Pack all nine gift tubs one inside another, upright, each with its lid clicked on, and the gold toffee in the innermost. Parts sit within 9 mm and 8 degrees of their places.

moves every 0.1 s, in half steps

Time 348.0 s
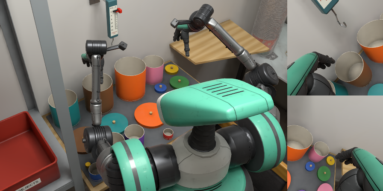C543 R545685524500600500466500594096t515488623i521606624m504606625r487607622l472604602e617688476 L458704499500600499533499406096t515512623i521394624m504394625r487393622l472396602e465723427

hold
B500497503
B502488510
B504475520
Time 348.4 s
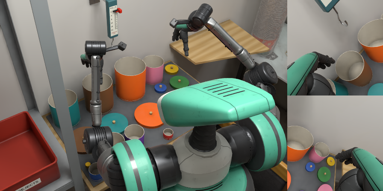C543 R544684524501600501464500593096t515488623i521606624m504606625r487607622l472604602e617688478 L457704498501600500535500406096t515512623i521394624m504394625r487393622l472396602e466723427

B505463529
B506454536
B508447542
B510442547
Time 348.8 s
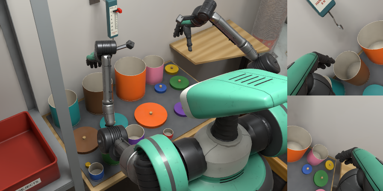C543 R547685534500600500454500589096t515488623i521606624m504606625r487607622l472604602e623688493 L464704498500600500545500411096t515512623i521394624m504394625r487393622l472396602e478723428

R498500501 B510440549
B510441548
B509445545
B508451539
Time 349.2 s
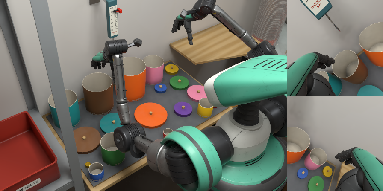C543 R547685545500600500443500582096t515488623i521606624m504606625r487607622l472604602e628688515 L470704499500600499557499418096t515512623i521394624m504394625r487393622l472396602e493723430

B506460532
B504471523
B502484513
hold
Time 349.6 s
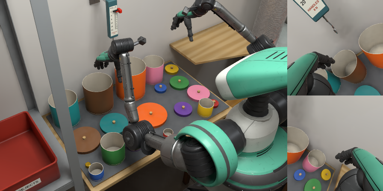C543 R547685550500600500438500579096t515488623i521606624m504606625r487607622l472604602e630688526 L472704499500600499561499421096t515512623i521394624m504394625r487393622l472396602e501723432

hold
hold
hold
hold
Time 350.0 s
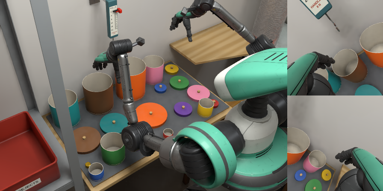C543 R547685549500600500438500579096t515488623i521606624m504606625r487607622l472604602e630688526 L472704498500600500561499421096t515512623i521394624m504394625r487393622l472396602e501723432

hold
R499500498498500501500
R494500494498500505500
R488500489493500509500e506502500
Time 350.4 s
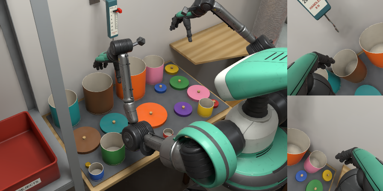C543 R546685548498600499438499579096t515488623i521606624m504606625r487607622l472604602e630688526 L472704498500600499561499421096t515512623i521394624m504394625r487393622l472396602e501723432

R485502486488500515500e511500500
R481502483481502519500e517500500
R479504478475502526500e522504501
R475498471468504530500e522506501
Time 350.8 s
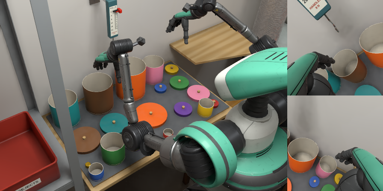C543 R541685544482597484439502579096t515488623i521606624m504606625r487607622l472604602e633688526 L472704498500600499561499421096t515512623i521394624m504394625r487393622l472396602e501723432

R470496464463506534500e523508500
R471488459456508537500e532506499
R471480455446510540500e534504499
R475470454436512542500e537506497
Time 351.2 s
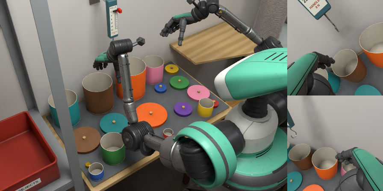C543 R534682534457579456442513581096t515488623i521606624m504606625r487607622l472604602e639690526 L472704498500600499561499421096t515512623i521394624m504394625r487393622l472396602e501723432

R480456454426514543500e541508496
R485444459416518545500e545508495
R491432467405520544500e544508493
R500420481396520541500e543506491
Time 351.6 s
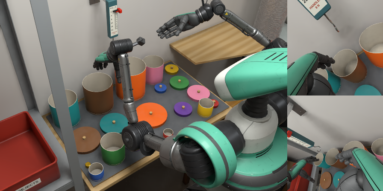C543 R530668525432524431443543570096t515488623i521606624m504606625r487607622l472604602e647691525 L472704498500600499561499421096t515512623i521394624m504394625r487393622l472396602e501723432

R511412500387522540500e549506489
R521412524378522539500e548506487
R529414547371522537500e546506486
R533420563368518536500e542504487
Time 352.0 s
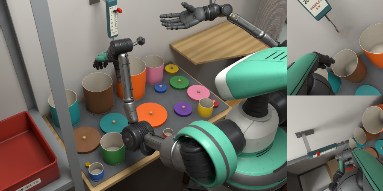C543 R534646532426449455435571526096t515488623i521606624m504606625r487607622l472604602e657692522 L472704498500600500561500421096t515512623i521394624m504394625r487393622l472396602e501723432

R526442567372512535500e528504490
R512462564380506532500e513502495
R492478549391502528500e498496501
R471508538399498519500e479502507
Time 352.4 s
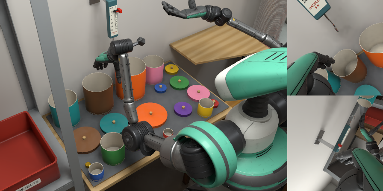C543 R536639546440421516421555473096t515488623i521606624m504606625r487607622l472604602e660692521 L472704498500600499561499421096t515512623i521394624m504394625r487393622l472396602e501723432

R459518534401498514500e470500511
R456530531400498510500e464500511
R457548528398498504500e465498510
R456556520394498499500e469492509
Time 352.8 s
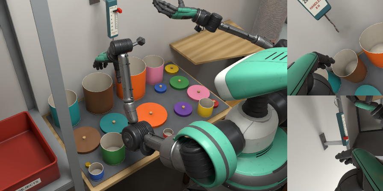C543 R527647555443449565419518443096t515488623i521606624m504606625r487607622l472604602e653692524 L472704498500600499561499421096t515512623i521394624m504394625r487393622l472396602e501723432

R457570509392500494500e469490509
R459580493394500489500e467490508
R468590482395502484500
R484596480394508482500
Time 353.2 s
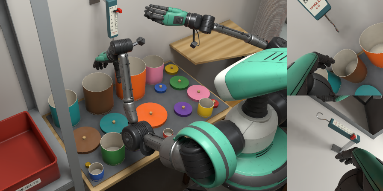C543 R519667554443513581418479446096t515488623i521606624m504606625r487607622l472604602e646690525 L472704498500600499561499421096t515512623i521394624m504394625r487393622l472396602e501723432

R513594489395518480500
R542580506402530480500
R567562521410538481500
R579550525422542483500e514504497
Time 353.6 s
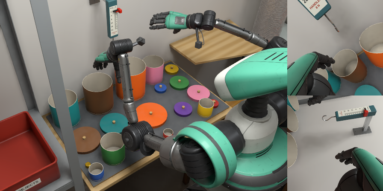C543 R529685555465570562407466486096t515488623i521606624m504606625r487607622l472604602e646689525 L472704498500600499561499421096t515512623i521394624m504394625r487393622l472396602e501723432

R582540522431544484500e514510497
R582534516438542486500e514508497
R577528509445538488500e514504497
R571522502451536488500e516502497
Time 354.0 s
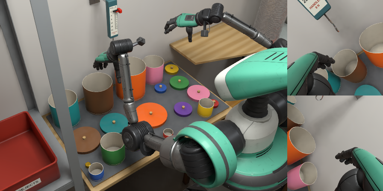C543 R546693557486594532406477526096t515488623i521606624m504606625r487607622l472604602e650691524 L472704498500600499561499421096t515512623i521394624m504394625r487393622l472396602e501723432

R563516499457532488500e514502497
R557512494464528489500e512502498
R549510493469524490500e506506498
R540504494476520492500
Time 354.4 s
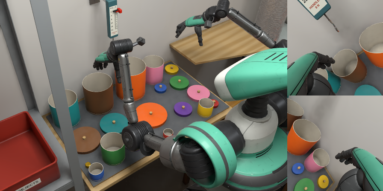C543 R558696555496600508412493547096t515488623i521606624m504606625r487607622l472604602e653692524 L472704498500600499561499421096t515512623i521394624m504394625r487393622l472396602e501724432

R530502494480514492500
R521504495487510494500
R512500498492506496500
R506500500
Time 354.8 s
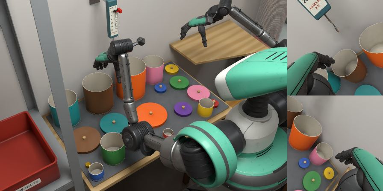C543 R562697554500600500416500554096t515488623i521606624m504606625r487607622l472604602e654691523 L472704498500600499561499421096t515512623i521394624m504394625r487393622l472396602e501723432

hold
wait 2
Li499500500m500504500
Li498500500m500524497r500516501l500505503
Li496500500m501551480r500543492l502529507
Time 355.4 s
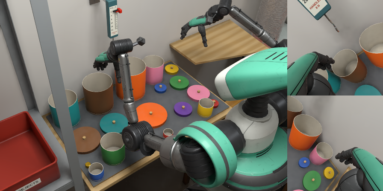C543 R562697554500600500415500553096t515488623i521606624m504606625r487607622l472604602e654691523 L472704498500600499561499421095t515512623i520394624m504409624r487403623l472399604e501723432

Li495500500m502555456r502562465l506558492
Lm502535456r503548448l507559463
Lm501513473l504533454
Ll501507467
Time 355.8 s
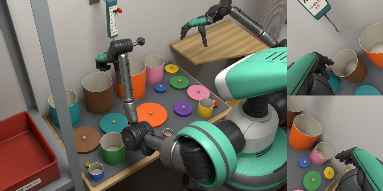C543 R562697554500600500415500553096t515488623i521606624m504606625r487607622l472604602e654691523 L472704498500600499561499421071t515512623i515396624m506456579r490460572l478462568e501723432

Lm500501495l500499487
Lr500500495l501500495
L497502491
L490504478e482506479
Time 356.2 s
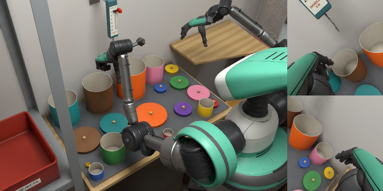C543 R562697554500600500415500553096t515488623i521606624m504606625r487607622l472604602e654691523 L471704497500600500561500421071t515512623i515396624m506457574r490460566l479461560e501724432

L480514462e464514453
L475526447503500501500e465526438
L471536436e479538435
L469542430
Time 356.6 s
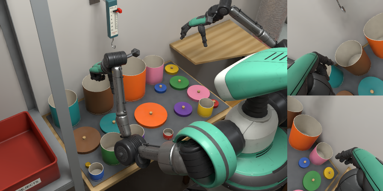C543 R562697553500600500415500553096t515488623i521606624m504606625r487607622l472604602e654692524 L466710486499600501562501421071t515512623i515396624m506457574r490460566l479461560e495729421

L470544428503498501500
L472546427
L477548428501500502500
L478548427501500502500
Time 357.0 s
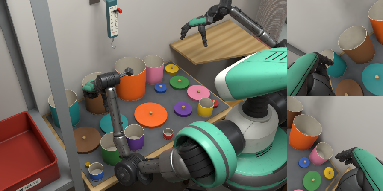C543 R562697554500600500415500553096t515488623i521606624m504606625r487607622l472604602e654692523 L460720471498600503562504422071t515512623i515396624m506457574r490460566l479461560e496739407

L482550426503498503500
L486550424
L490550423503498501500
L494550424503498501500
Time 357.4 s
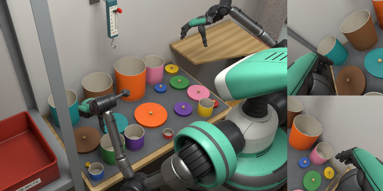C543 R562697554500600500415500553096t515488623i521606624m504606625r487607622l472604602e654692523 L457731455496600505563507423071t515512623i515396624m506457574r490460566l479461560e502748392

L499550424
L503550425501500504500
L507550425501500504500e567534444
L509550425503498501500
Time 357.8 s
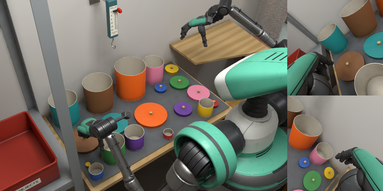C543 R562697553500600500415500553096t515488623i521606624m504606625r487607622l472604602e654692524 L458741440494600507563510423071t515512623i515396624m506457574r490460566l479461560e514755378

L512548426503498501500
L514548425
L518548426501500502500
L518546426t500498501i500502501e579504449
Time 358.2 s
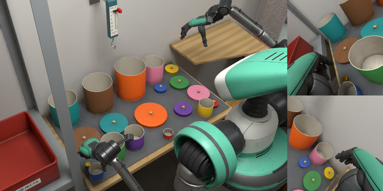C543 R562697554500600500415500553096t515488623i521606624m504606625r487607622l472604602e654692524 L461751424493599509563512423071t515512623i515396624m506457574r490460566l479461560e531759368

L516540437501498502500t500493501i500507501e564492441
L511530454t500488501i500512501e546484439
L508518474t500486501i500512500e526486459
L503506490i500511500
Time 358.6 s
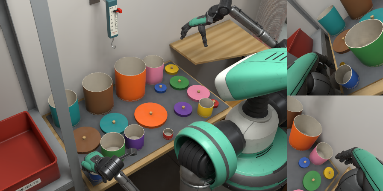C543 R562697553500600500415500553096t515488623i521606624m504606625r487607622l472604602e654692524 L463757416492599509564512424050t515499627i515410626m506457574r490460566l479461560e541757357

Li500511500
Lt500497498i500512500
Lt500492500i500511500
Lt500489500i500512500
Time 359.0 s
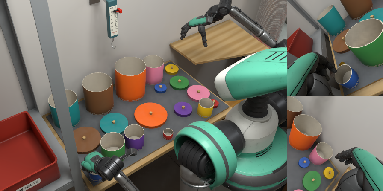C543 R562697554500600500415500553096t515488623i521606624m504606625r487607622l472604602e654692523 L463757416492599509564512424036t515492625i515424626m506457574r490460566l479461560e542757356

Lt500489500i500512500
Lt500491500i500506500
Lt500490500i500505500
Lt500490500
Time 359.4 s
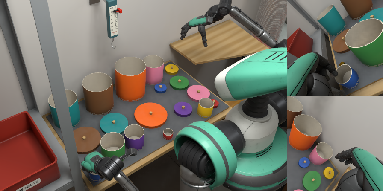C543 R562697554500600500415500553096t515488623i521606624m504606625r487607622l472604602e654692524 L463757416492599509564512424020t515479625i516433626m506457574r490460566l479461560e541757356

Lt500498499i500505499
Lt501487496i502516495m500500498r500499498l500500498
L499500498t500496500i499500500m500499500r500499500l500500499
L500514500t500491499i500506499m500500499r500500499
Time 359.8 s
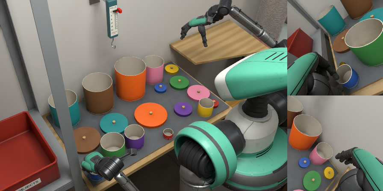C543 R562697554500600500415500553096t515488623i521606624m504606625r487607622l472604602e654692524 L463757416492599509564512424007t516470623i516441624m506456573r490459565l479461559e541757356

L501530502t501487497i502510497m500500497r500500497l500499498e514496486
L501538502t499502501i499495501m500500501r500500501l500500501e515488471
L501536502e514488474
L501528502m500500502r500500502
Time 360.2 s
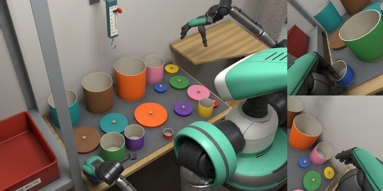C543 R562697553500600500415500553096t515488623i521606624m504606625r487607622l472604602e654692524 L463764416492599509564512424008t515470624i515437625m506456574r490460566l479461559e544756352

L500522500m500500501
L500512500
hold
L500500500
Lt500497500i500502500
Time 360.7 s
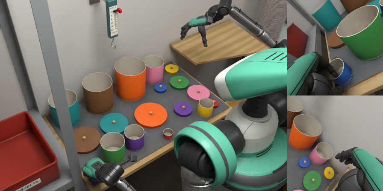C543 R562697554500600500415500553096t515488623i521606624m504606625r487607622l472604602e654692524 L463767416492599509564512424011t515472625i515435626m506456575r490460566l479461560e546755352

Lt501494500i501505500
Li501506500
Lt500495500i500506500
Lt500495500i500506500
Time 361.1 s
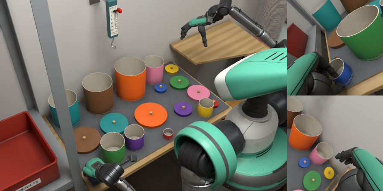C543 R562697554500600500415500553096t515488623i521606624m504606625r487607622l472604602e654692524 L463767416492599509564512424002t515465625i516442626m506456575r490460566l479461560e546755352

Lt500495500i501506500
Lt500495500i501506500
Lt500495500i501505500
L500498500t500498499
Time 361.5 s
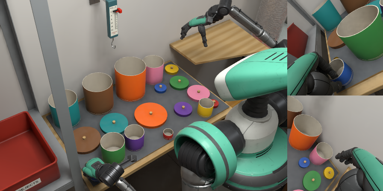C543 R562697554500600500415500553096t515488623i521606624m504606625r487607622l472604602e654692524 L463767416492599509564512424000t515461625i517447626m506456575r490460566l479461560e546755352

L500486500500502500500t500493497i501508497m500500498r500500499l500500499
L500470500500504500500t501487495i502513495m500500497r500500497l501500497
L498446501500508500500t501485494i502515494m500500497
L498426501500514500500m500500497r500500497
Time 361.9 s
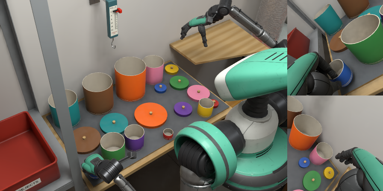C543 R562697554500600500415500553096t515488623i521606624m504606625r487607622l472604602e654692524 L463759417492599510561512421000t515459624i516448625m506456572r490460563l479461557e542755351

L499414503500520500500t502486495m500500497r500500497l501500497
L502410506499526498500m500500497
L508410512499528498500m500500497r500500497
L514414516500528500500m500500497r499500497l500500498
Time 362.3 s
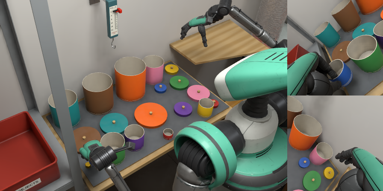C543 R562697553500600500415500553096t515488623i521606624m504606625r487607622l472604602e654692524 L464740418494599510545512412000t515459624i516448626m506456568r491460560l480461554e526751351

L523424524502530499500
L532434529501530497500m500500497r500499498l500499498
L539452537499530498500e446468498
L545470543500532500500m500500497r500499498l500499499e459466487
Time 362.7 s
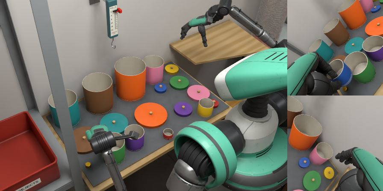C543 R562697554500600500415500553096t515488623i521606624m504606625r487607622l472604602e654692524 L471728425496599511525512404000t515459624i517448626m506456565r491459558l479460552e512745352

L548490547502532499500e474478492
L550502546501530497500
L548508547501530497500m500499499r499499499l500499499
L548510545502530499500
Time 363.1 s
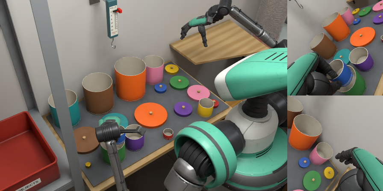C543 R562697554500600500415500553096t515488623i521606624m504606625r487607622l472604602e654692524 L482728434500599511503511401000t515459624i517448626m506455563r490459556l478459551e507742351

L546512545502530499500
L546512545502530499500r500498499
L546512545502530499500
L546512545502530499500
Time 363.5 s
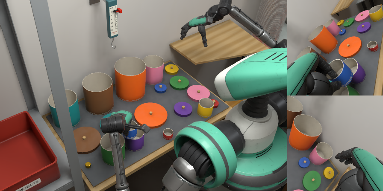C543 R562697553500600500415500553096t515488623i521606624m504606625r487607622l472604602e653692524 L491731444502599511482512402000t515459624i517448626m506455563r490457556l478459551e503740354

L546510545502530499500
L544510546502530499500
L545512548502530499500
L546512547502530499500
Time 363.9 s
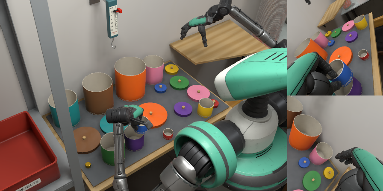C543 R562697553500600500415500553096t515488623i521606624m504606625r487607622l472604602e653692524 L501734453505599511461512409000t515459624i517448626m506455563r490457555l478459551e497738360

L547510549502530499500
L547510549502530499500e485506558
L550510550502530499500
L552512552502530499500
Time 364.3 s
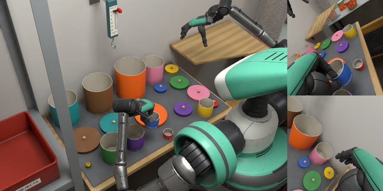C543 R562697554500600500415500553096t515488623i521606624m504606625r487607622l472604602e653692524 L511736464507599509442512420000t515459624i517448626m506455563r490457555l478459551e493738371

L552512552502530499500
L553512553502530499500
L555512555502530499500
L558514556500530500500
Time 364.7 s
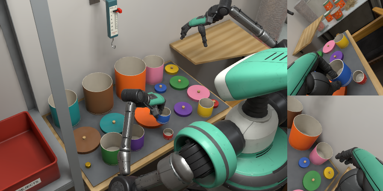C543 R562697554500600500415500553096t515488623i521606624m504606625r487607622l472604602e653692524 L522739475509599508426512434000t515459624i517448626m506455563r490457555l478459551e493740386

L561520557500530500500
L561528559502530499500
L557540554502528499500t503486495
L551552548503526501500
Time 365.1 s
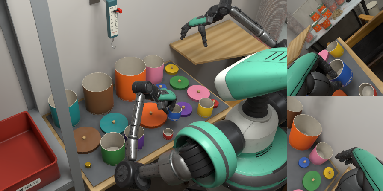C543 R562697554500600500415500553096t515488623i521606624m504606625r487607622l472604602e654692524 L535746486511599505413512452000t515459624i517448626m506455563r490457555l478459551e496741402

L539566537503524501500
L527572529502520499500
L517566517502516499500
L507554508502512499500
